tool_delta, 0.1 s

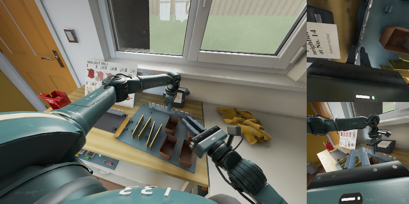R 127 320 281, -49 1 87, 87 1 49, 16. L 102 475 523, 0 100 0, -41 0 -91, 14. Base. Head 31 39. Camera 1326, 0 63 78, 100 0 0

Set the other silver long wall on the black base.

R500500500 L500500505500500500500 E499500
